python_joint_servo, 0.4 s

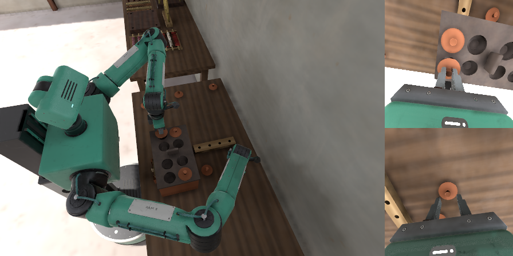R joints 101 29 -117 84 -77 70 -130, 667 -174 812, 0 0 -100, -1 -100 0, 40. L joints 112 29 -92 132 110 -83 102, 352 61 974, 0 0 -100, 0 -100 0, 15. Torso joints 524. Base. Camera 374 -503 1788, 13 55 -83, 97 -24 0
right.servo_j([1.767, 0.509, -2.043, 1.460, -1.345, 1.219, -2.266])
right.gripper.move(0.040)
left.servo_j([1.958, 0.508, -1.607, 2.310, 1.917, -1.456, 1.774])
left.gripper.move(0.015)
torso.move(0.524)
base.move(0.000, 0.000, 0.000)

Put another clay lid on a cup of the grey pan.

right.servo_j([1.759, 0.505, -2.044, 1.455, -1.350, 1.213, -2.265])
left.servo_j([1.951, 0.512, -1.614, 2.318, 1.905, -1.452, 1.777])
left.gripper.move(0.006)
